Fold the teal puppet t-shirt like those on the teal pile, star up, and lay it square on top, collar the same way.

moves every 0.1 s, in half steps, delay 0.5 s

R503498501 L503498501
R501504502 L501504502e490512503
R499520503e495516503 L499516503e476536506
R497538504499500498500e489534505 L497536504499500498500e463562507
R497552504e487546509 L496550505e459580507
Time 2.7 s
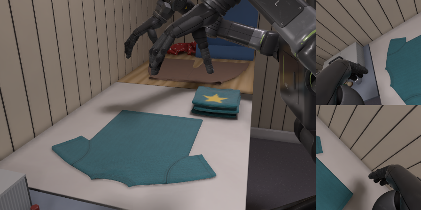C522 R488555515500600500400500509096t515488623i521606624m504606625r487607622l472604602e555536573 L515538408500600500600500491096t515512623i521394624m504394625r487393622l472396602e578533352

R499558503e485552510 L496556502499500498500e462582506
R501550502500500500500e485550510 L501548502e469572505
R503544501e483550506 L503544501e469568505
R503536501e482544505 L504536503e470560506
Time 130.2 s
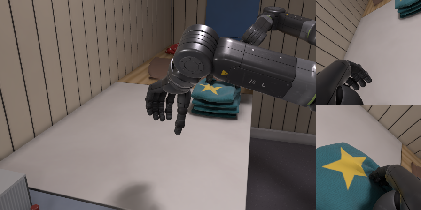C522 R567592541502600499405502530096t515488623i521606624m504606626r487607622l472603603e631533602 L510570407492600504535506406052t515486624i521420625m504420625r487420622l472417609e592541369

R504466500
R502452499e505478497
R501440502m500500501e509474500
R504432507e513472498
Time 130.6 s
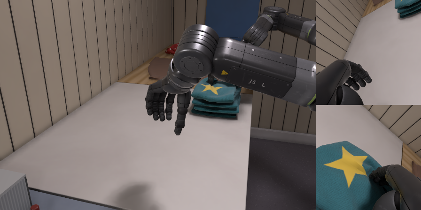C522 R568592540503600499405503530096t515488623i521606624m504607625r487607622l472603603e631533602 L510570407492600504535506406052t515486624i521420625m504420625r487420622l472417609e592541369

R508428512
R514432513
R514448511
hold
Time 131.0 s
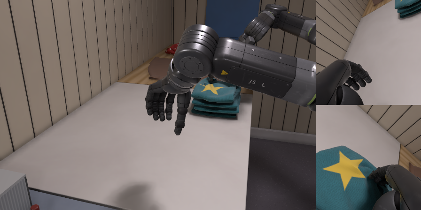C522 R569584540503600499405503530096t515488623i521606624m504606625r487607622l472603603e632530602 L510570407492600504535506406052t515486624i521420625m504420625r487420622l472417609e592541369

R503494501
hold
hold
hold
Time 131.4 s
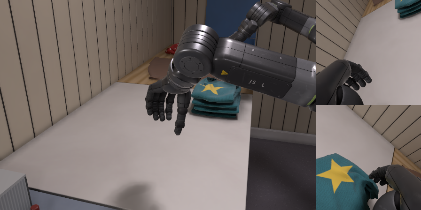C522 R570571543503600499405503530096t515488623i521606624m504607625r487607622l472603603e636526603 L510570407492600504535506406052t515486624i521420625m504420625r487420622l472417609e592541368

hold
hold
hold
hold
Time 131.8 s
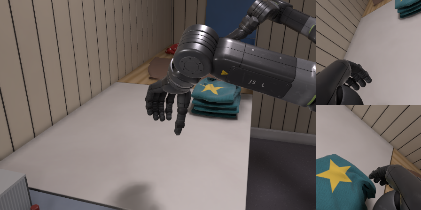C522 R571569543503600499405503530096t515488623i521606624m504607625r487607622l472603603e637525603 L509570407492600504535506406052t515486624i521420625m504420625r487420622l472417609e592541369

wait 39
R503498505501500502500t500507502i500494502m500498500r500498500l500498501
R504498512502502504500t500513502i500487502m500492500r500492500l500494503
R504498516500504504500t500516501i500484501m500488500r500488500l500490505
R504498516501504506500t500512500i500488500m500489500r500489500l500489504
R504500516501504506500t500509500i500489500m500488500r500489500l500488502
R505502518502506508500t500511500i500488500m500488500r500489500l500489501
R505504518502506508500t500513500i500488500m500488500r500489500l500488500
R505506518502506508500t500511500i500488500m500488500r500489500l500488500
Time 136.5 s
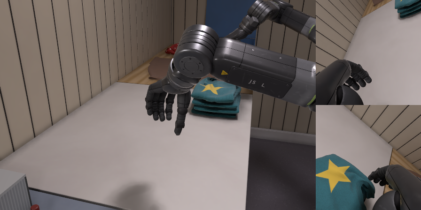C522 R571569544502600499405502530093t515494624i521599625m504604625r487604622l472599605e637526603 L509570407492600504535506406052t515486624i521420625m504420625r487420622l472417609e592541369

R505508518502506508500t500509500i500489500m500488500r500488500l500489500
R505508518503506510500t500509500i500495500m500488500r500488500l500495500
R504508516503506510500t500499500m500499500r500490500l500498500
R503510514503506510500t501511497i500492498m500497499r500493500l500499500
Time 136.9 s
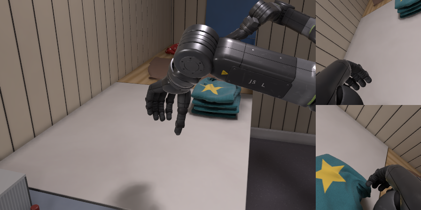C522 R571569547498600500406498533061t515509625i521582626m504588626r488589622l472583609e640528605 L510570407492600504535506406052t515486624i521420625m504420625r487420622l472417609e592541369

R504512512503506510500t500502500i500497500m500497500r500498500
R505514511503506510500t501509498i500496499m500496499r500499500
R505514509503508510500t502523493i500490497m500492498
R505514506503508510500t500501500i501500500m500499500
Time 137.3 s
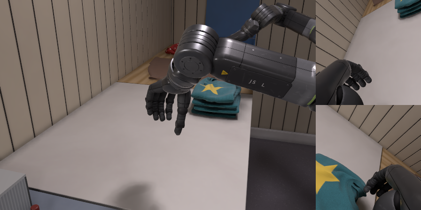C522 R571571551492600502408492537034t515522625i521569626m504573626r488574622l472570609e644530607 L510570407492600504535506406052t515486624i521420625m504420625r487420622l472417609e592541369

R504514503502506508500t501509497i500496499m500496499
R503512501502504508500t499486504i500508502m500502501
R503514501m500501501
R503518501
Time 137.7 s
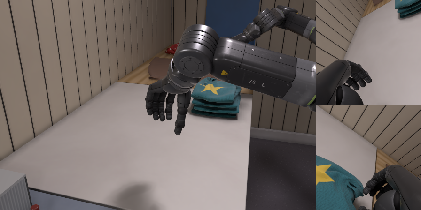C522 R571574554485599504410485541025t515528624i521565625m504569625r488568622l472570609e646533608 L510570407492600504535506406052t515486624i521420625m504420625r487420622l472417609e592541369

R502520499
R502520499e499496498
R502516499e497498499
R502512499
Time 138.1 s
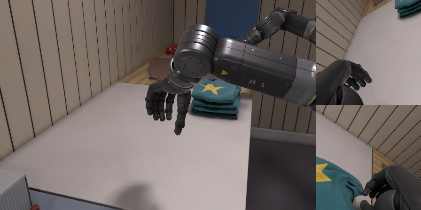C522 R571577555479598506413479545011t516537622i521561624m504565624r488568622l472570609e646534608 L510570407492600504535506406052t515486624i521420625m504420625r487420622l472417609e592541369

R502510499
hold
hold
hold
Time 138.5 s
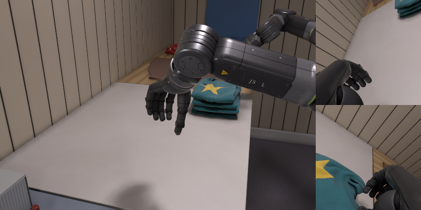C522 R571581555479597507413478545025t515527624i521567625m504567625r488568622l472570609e645535608 L510570407492600504535506406052t515486624i521420625m504420625r487420622l472417609e592541369

R503504501
R503512501
R503518501
R502522499
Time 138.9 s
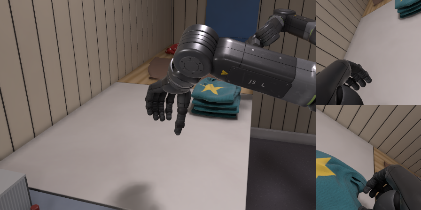C522 R571584555478597507413478545025t515527624i521567625m504567625r488568622l472570609e645536608 L509570407492600504535506406052t515486624i521420625m504420625r487420622l472417609e592541369

R502524499
R502524499
R503520501
R503516501
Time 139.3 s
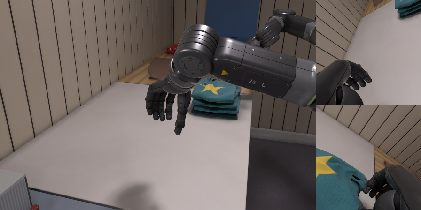C522 R572585555478597507413478545025t515527624i521567625m504567625r488568622l472570609e645536608 L510570407492600504535506406052t515486624i521420625m504420625r487420622l472417609e592541369

hold
hold
hold
R498498501499500498500t500497500i500503500m500502500r500502500l500502500
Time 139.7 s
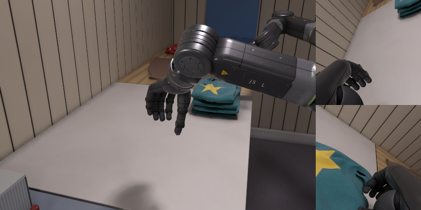C522 R571590555479597507413478545025t515527624i521567625m504567625r488568622l472570609e644538608 L510570407492600504535506406052t515486624i521420625m504420625r487420622l472417609e592541369

R496498502498498496500t500491500i500508500m500508500r500508500l500508500
R496498500499498494500t500486500i500513500m500513500r500512500l500513500
R497498499499498494500t500483500i500516500m500517500r500516500l500516500
R498498501500496496500t500482500i500517500m500517500r500516500l501513499
R498498501498496496500t500482500i500518500m500518500r500518499l500515496
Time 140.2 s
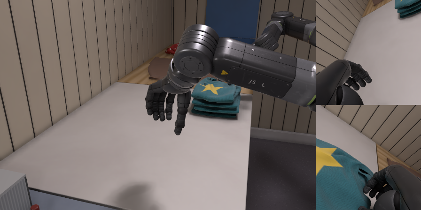C522 R572592555478597507413478545025t515527624i521567625m504567625r488568622l472570609e644539608 L510570407492600504535506406052t515486624i521420625m504420625r487420622l472417609e592541369

R498500501t500481500i500514501m500517500r500518499l500514494
R498500501499498498500t500482497i500513499m500514499r500512500l500512494
R498500501501498497500t500486496r500508500
R498498501500496496500t500491497i500504499r500504500
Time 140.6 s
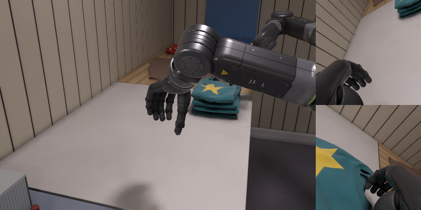C522 R571592555482598506412482544051t515514624i521580625m504580626r487580622l472583610e644538608 L510570407492600504535506406052t515486624i521420625m504420625r487420622l472417609e592541369

R497498499t500495498
R498498501499498498500t500499500
R497500499499498498500t500504502
R498498501499496498500t500506502
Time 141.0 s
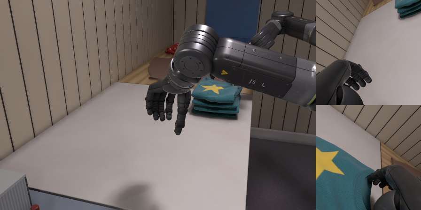C522 R570592555484599504411484542095t515491624i521601626m504602626r487602622l472601604e644538608 L510570407492600504535506406052t515486624i521420625m504420625r487420622l472417609e592541369

R498498501501496497500
R496498502501498497500
R496498500499498498500
R497498499499498498500
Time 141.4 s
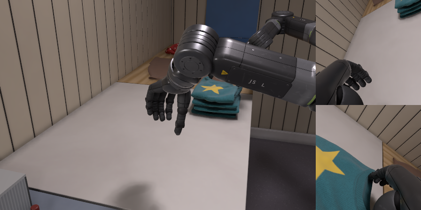C522 R569593555486599504410486540096t515483621i521604625m504605625r487606622l472603602e644538608 L510570407492600504535506406052t515486624i521420625m504420625r487420622l472417609e592541369

R500498500499496498500
R498498501501496497500
R496498502
R496498500499498498500
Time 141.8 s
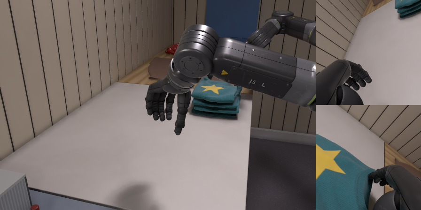C522 R568593555488599504409488538096t515488623i521605625m504605625r487606622l472603602e644538608 L510570407492600504535506406052t515486624i521420625m504420625r487420622l472417609e592541369

R497498499499498498500
R500498500499496498500
R498498501499496498500
R498498501
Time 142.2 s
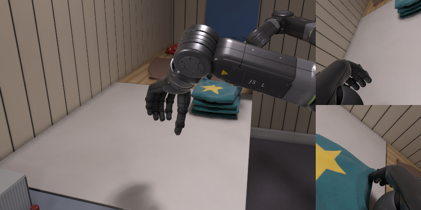C522 R568593555490599503407489536096t515488623i521605625m504605625r487606622l472603602e644538608 L510570407492600504535506406052t515486624i521420625m504420625r487420622l472417609e592541369

R498498501499498498500
R498498501
hold
hold
